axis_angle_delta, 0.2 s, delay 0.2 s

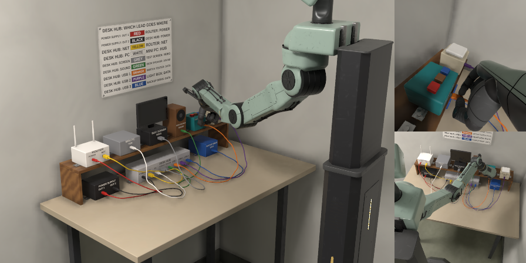R 774 -424 956, 31 -1 -95, -11 -99 -2, 0, tips 22 43 128, 24 69 132, 8 54 76, -14 52 67. Base. Camera -680 1600 1760, 56 -76 -32, -80 -59 0

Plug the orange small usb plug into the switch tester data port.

position: 1.0 0.3 0.0; rotation: -0.23 -0.29 0.93 0.3; gripper: 0.0; thumb: 0.6 2.1 -1.3; index: 0.5 -2.2 -1.6; middle: 0.0 0.0 0.0; ring: 0.0 0.0 0.0
base: 0.0 0.0 0.0
